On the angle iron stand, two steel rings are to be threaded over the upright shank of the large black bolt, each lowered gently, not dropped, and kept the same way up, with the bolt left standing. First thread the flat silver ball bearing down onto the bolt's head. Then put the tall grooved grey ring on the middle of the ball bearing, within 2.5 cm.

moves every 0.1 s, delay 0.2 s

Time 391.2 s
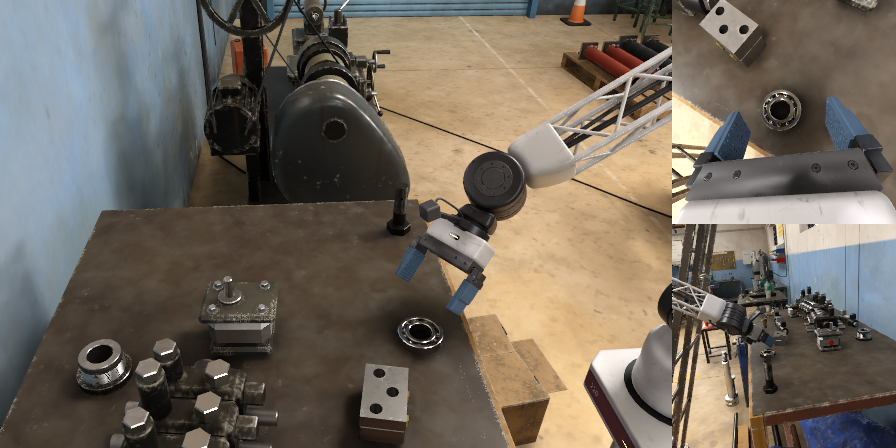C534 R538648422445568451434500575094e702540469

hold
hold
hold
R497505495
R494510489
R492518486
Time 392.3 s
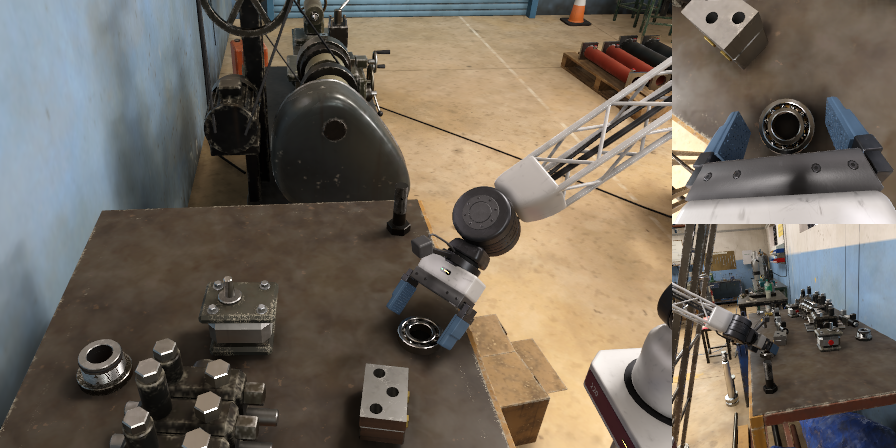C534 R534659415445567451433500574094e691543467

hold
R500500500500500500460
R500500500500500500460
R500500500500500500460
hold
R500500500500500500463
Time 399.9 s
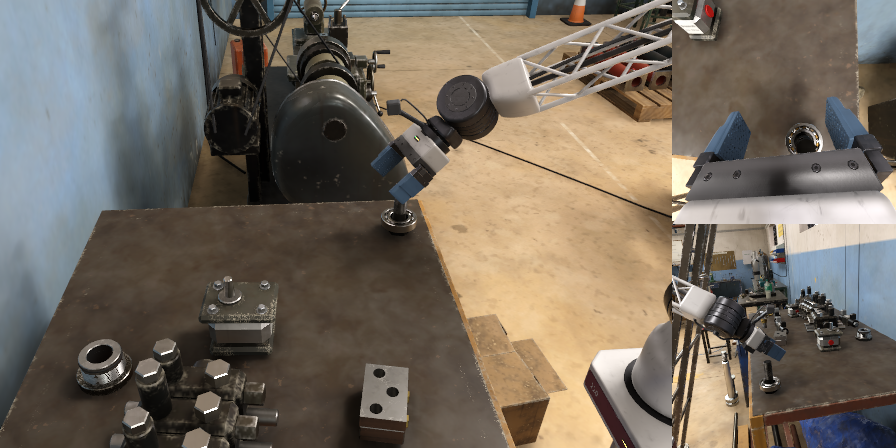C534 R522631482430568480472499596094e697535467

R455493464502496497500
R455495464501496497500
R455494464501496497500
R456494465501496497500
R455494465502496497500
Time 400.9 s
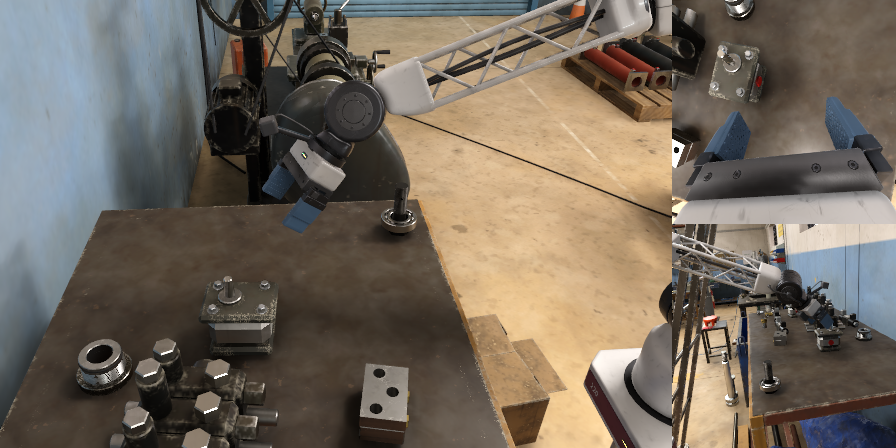C534 R473623442442578476460498591094e652539465

R455495464501496497500
R455494464501496497500
R456495464501496497500
R455496465501497497500
R455497465501496498500
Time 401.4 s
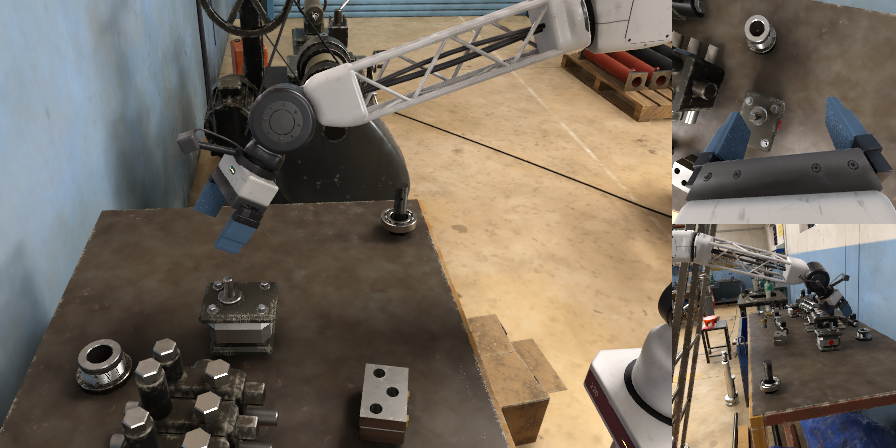C534 R452621426448581474454498589094e627547458

R456502465501496498500
R458506467501496498500
R462513470501497498500
R467520474501497498500
R472527478500497498500
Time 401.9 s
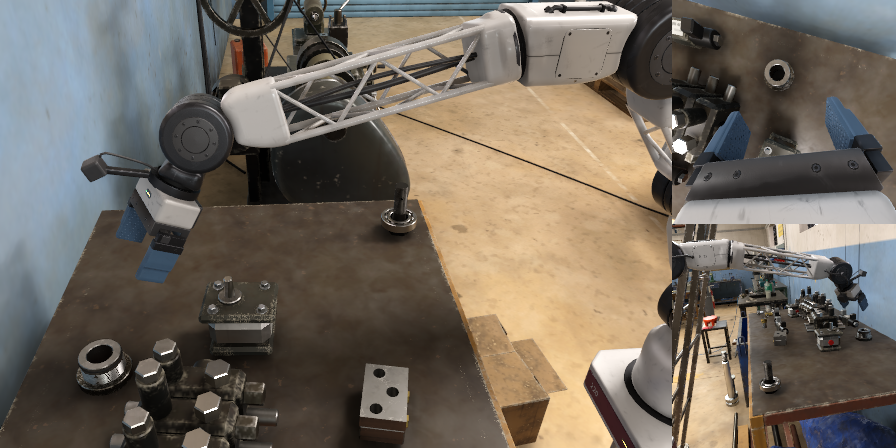C534 R430622408454584473448499585094e603560450

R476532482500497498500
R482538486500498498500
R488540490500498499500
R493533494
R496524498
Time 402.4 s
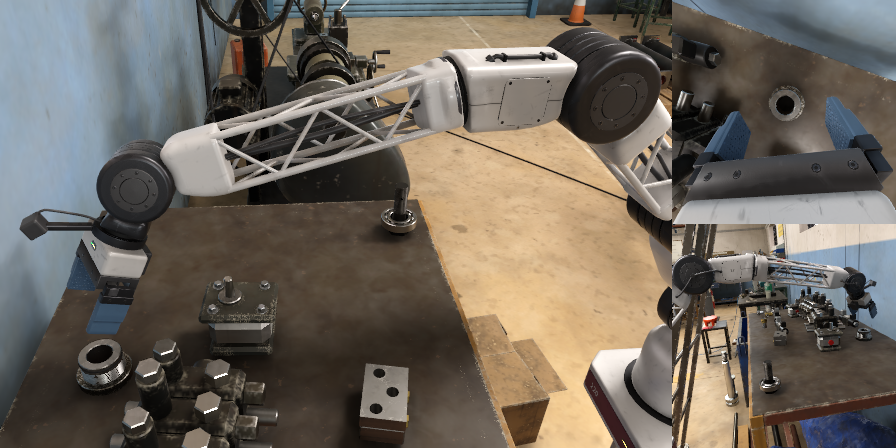C534 R417638398459587472444500583094e588572444

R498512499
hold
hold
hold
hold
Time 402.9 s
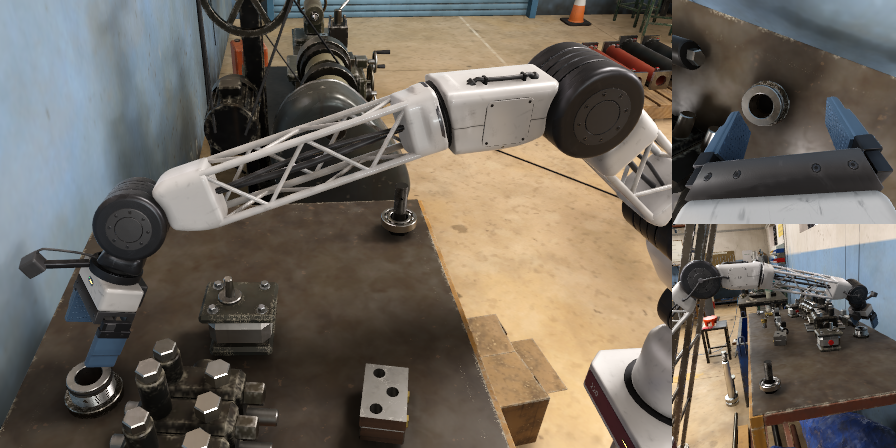C534 R415646397459586471443500582094e586574444

R500500493501501498500
R499500484502502497500
R499501473503502496500
R498502468504503495500
R499503470503502495500
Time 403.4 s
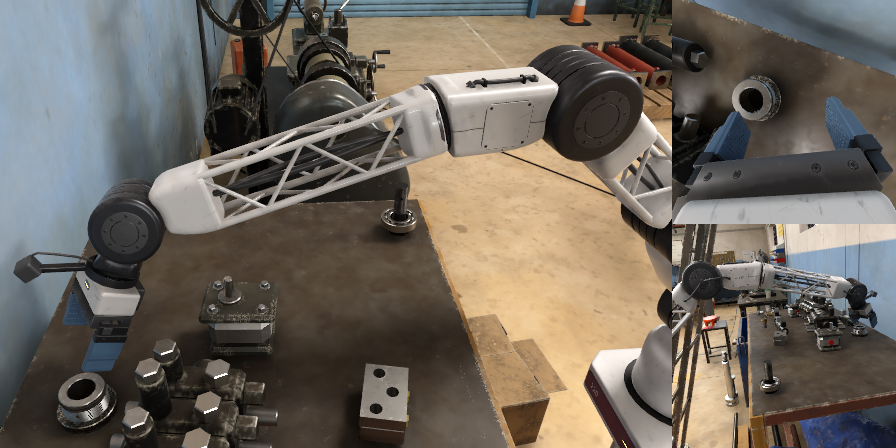C534 R415646392461588474445500583094e585576440

R499501480502502497500
R499500489
R500500496
hold
hold
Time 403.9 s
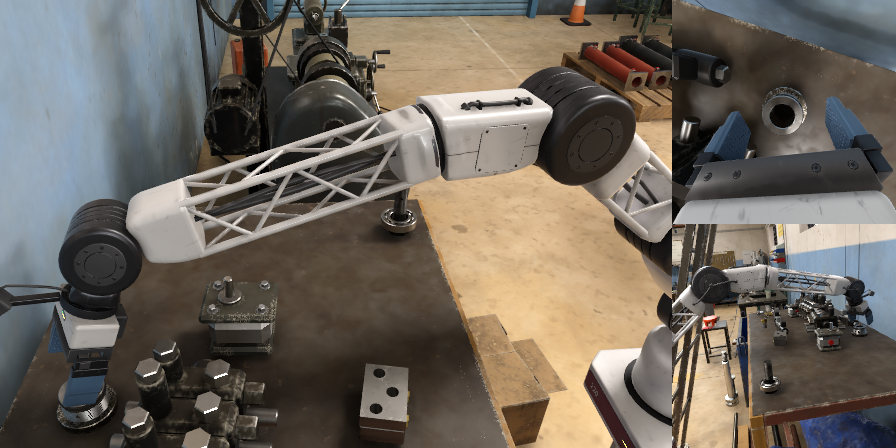C534 R415647381465591478447500585094e581580435

hold
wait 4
R500506500
R500514499
R499522497500500499500
R499524496500500499460
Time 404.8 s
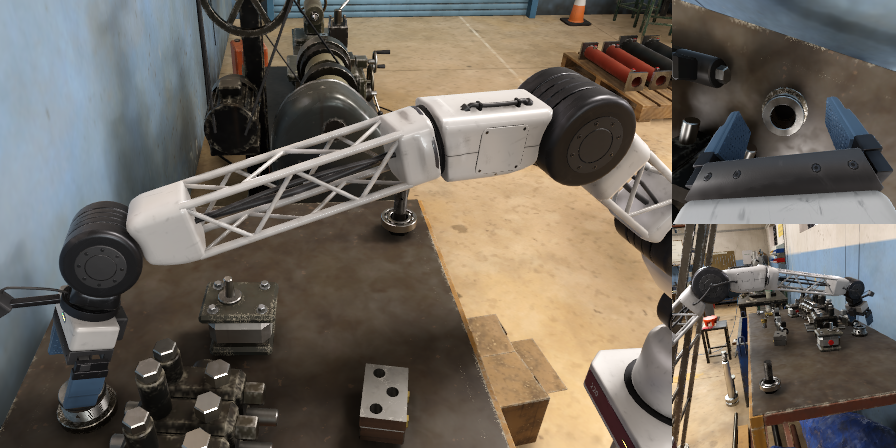C534 R415650381465591478447500585094e581581435

R498521497500500500460
R498514499500500500460
R499507500
R500503500500500500460
R500500500500500500472
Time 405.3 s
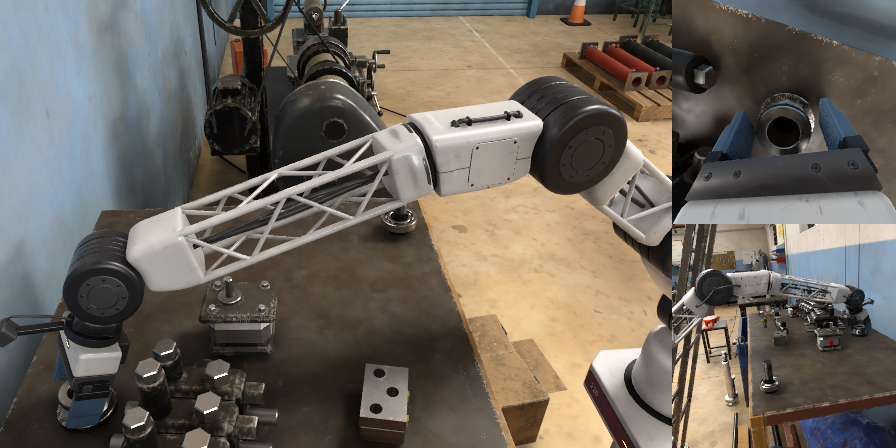C534 R414658380466591478447500585066e579583434

hold
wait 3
R500491500
R500479500
R500461500
R501448501
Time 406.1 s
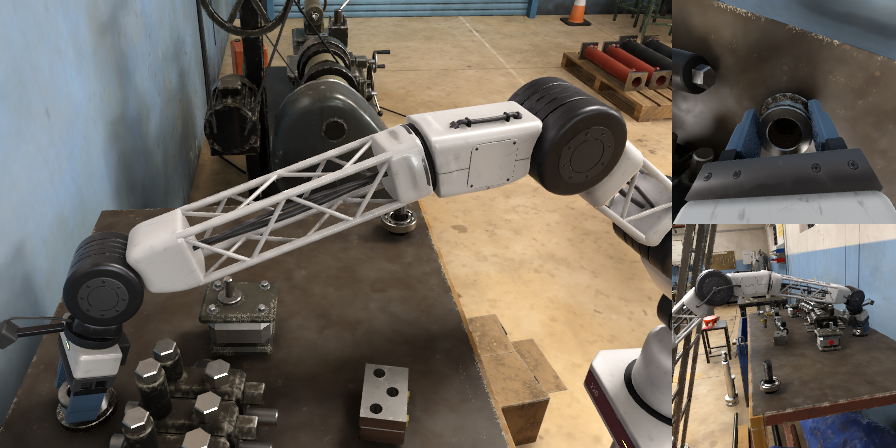C534 R414657380466591478447500585057e579583434

R504445503500501500500
R507447507500502500500
R512456511500503500500
R516460516500503500500
R523466521500503500500
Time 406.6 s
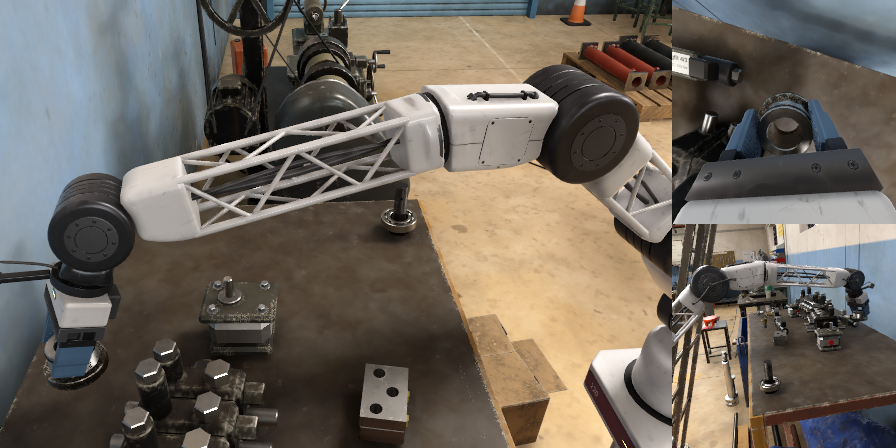C534 R416633382465591479449500586057e584577436

R527473526500502500500
R532479530500502500500
R536485534501503500500
R540492538501504500500
R542495540500504500500
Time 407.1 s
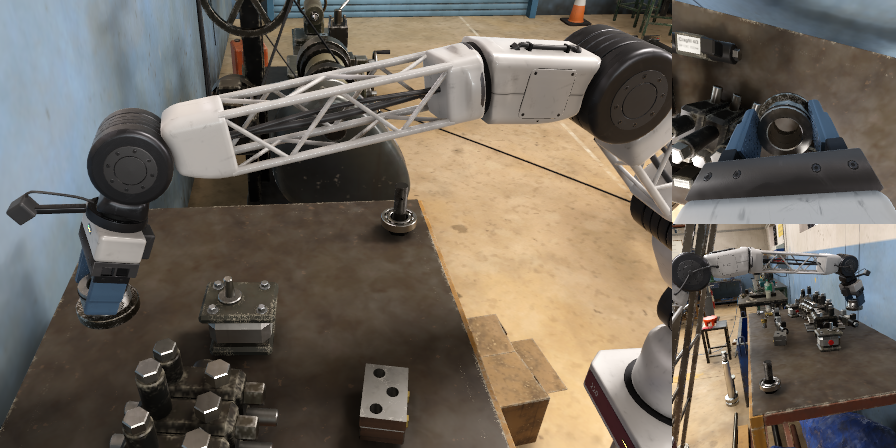C534 R429619395464591481453500588057e601562444

R543498540500503499500
R543499540500503499500
R543500541500503499500
R543499540500504500500
R543500540501504500500
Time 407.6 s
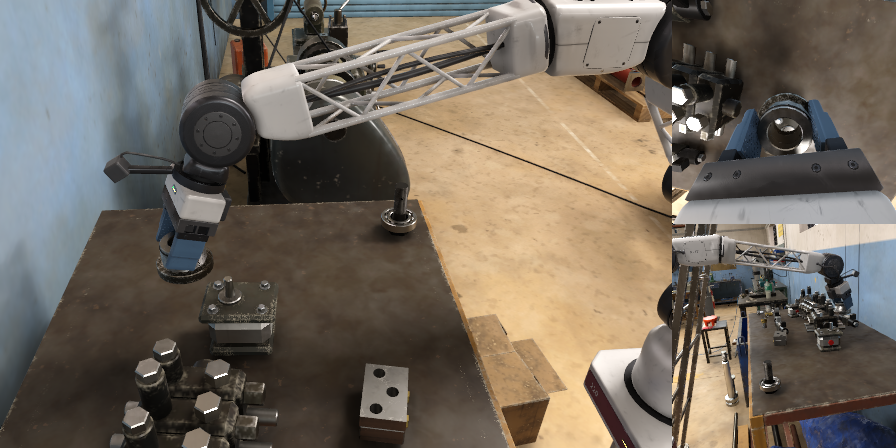C534 R451619415463591483459500591057e624549454

R543500540501503500500
R543499541500503499500
R542500541500504499500
R542499540500504500500
R543500540500503500500
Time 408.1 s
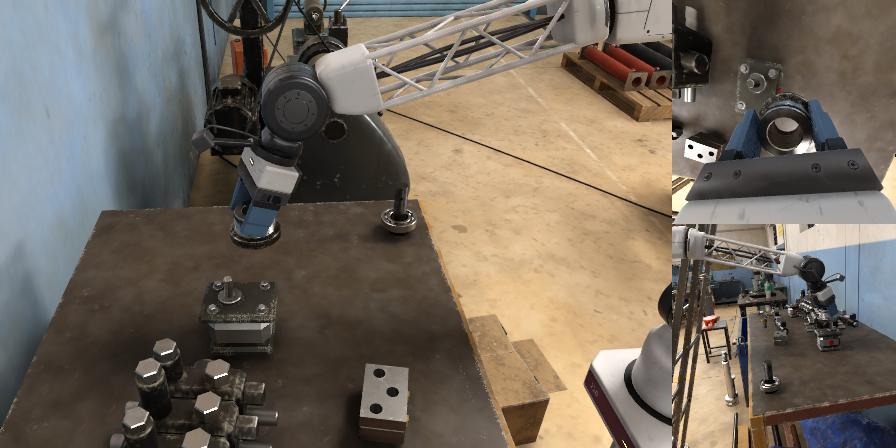C534 R473620437462591486465500593057e646540462

R543499541500503500500
R543500540500504499500
R543500541500504499500
R542500540500504500500
R542499540500503500500
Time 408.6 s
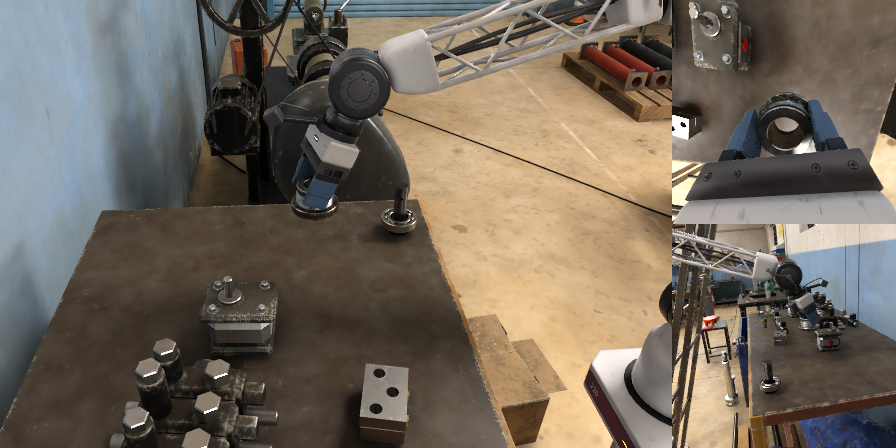C534 R495621457461591488471500596057e668535467

R543500541501503500500
R543502541501504500500
R542503540500504500500
R539505538
R536508534500502499500
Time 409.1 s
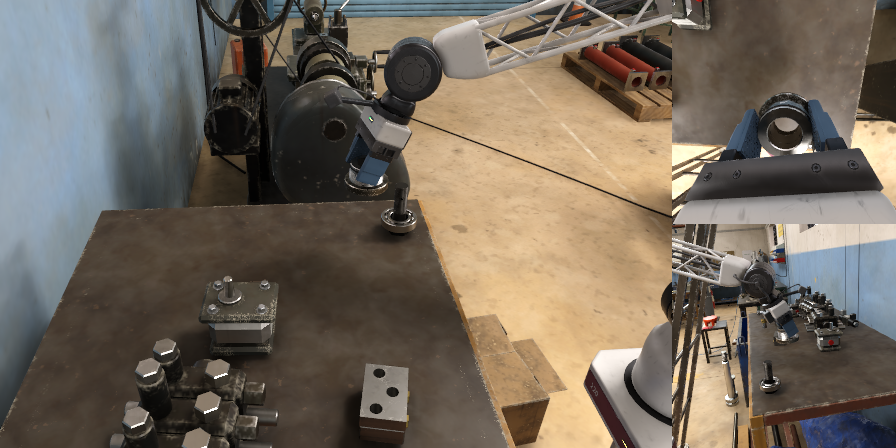C534 R517622479460591491477500597057e689533468

R526510524
R515510515
R506506507
hold
hold
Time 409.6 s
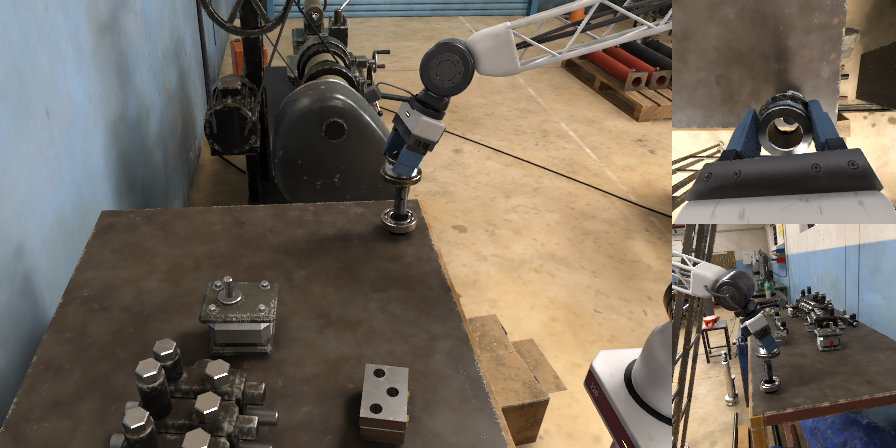C534 R531628492460591492479500598057e697534467

hold
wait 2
R500498499
hold
R500498499
hold
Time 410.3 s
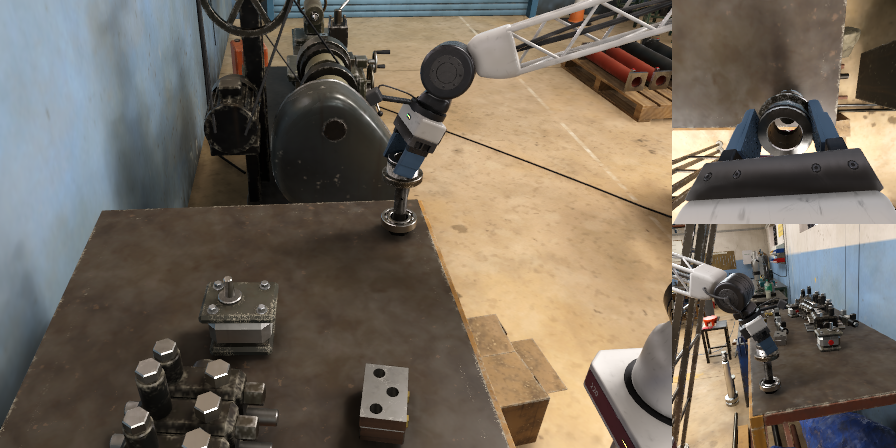C534 R531628492460591492479500598057e697534467

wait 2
R501504501
R501511502
R500519502e492497502
R500523501
R500526500
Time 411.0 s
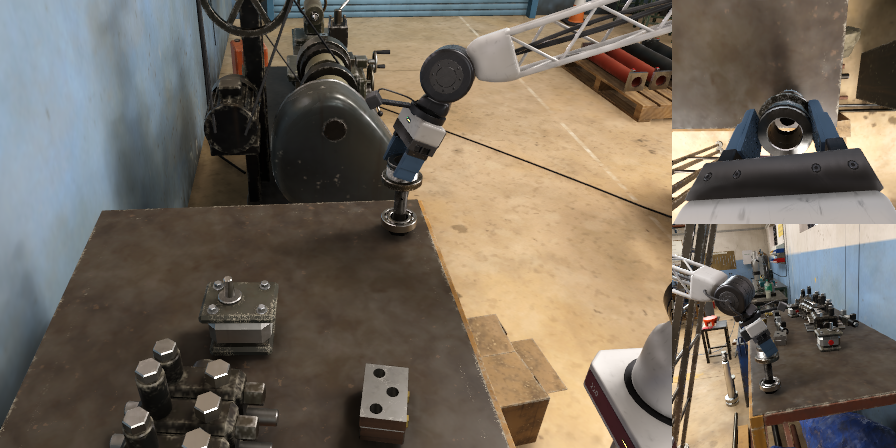C534 R531631492460591492479500598057e695533468

R501527500
R501527500
R501523500
R501514500
R501507500
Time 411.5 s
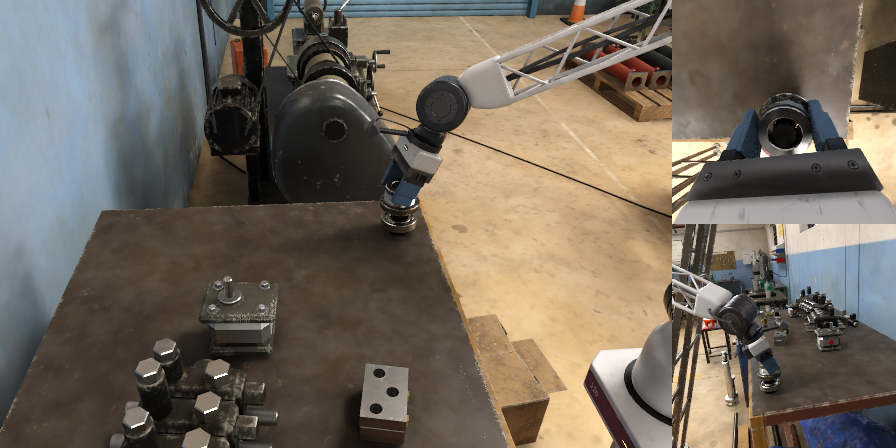C534 R531646492460591492479500598057e689534469

hold
R500499500
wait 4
R500501500500500500537
hold
hold
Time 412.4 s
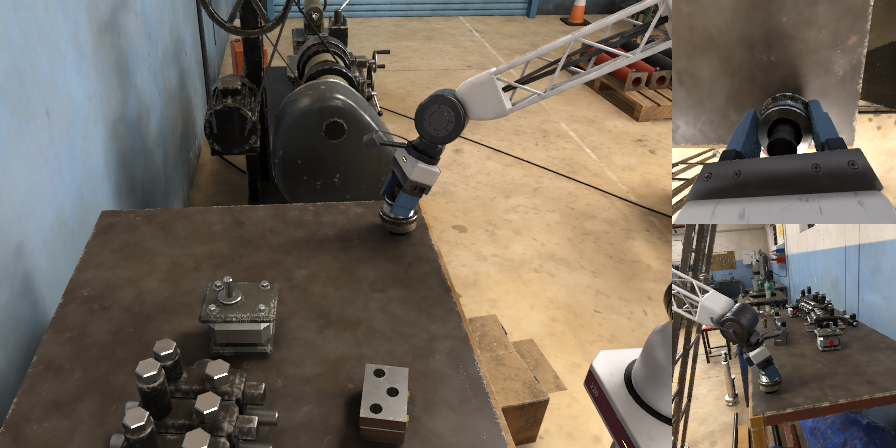C534 R531650492460591491479500598057e688534469

hold
hold
hold
R501498500
R503490500
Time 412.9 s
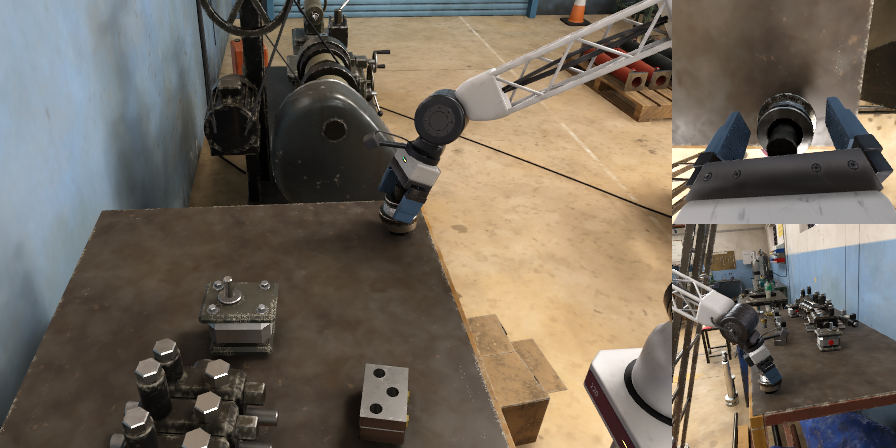C534 R531650492460591491479500598094e688534469

R506479501
R513466503
R520457505
R528455506
R532462507
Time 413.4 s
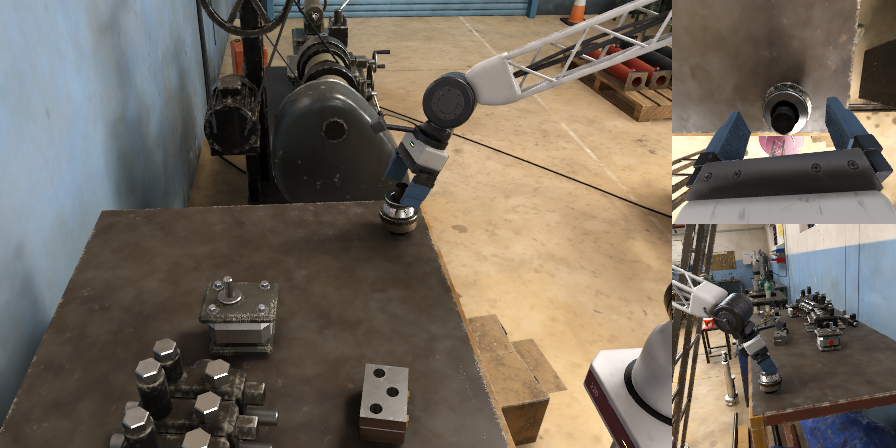C534 R536637493460591491479500598094e699533467

R528472506
R519482504
R510491502
hold
hold
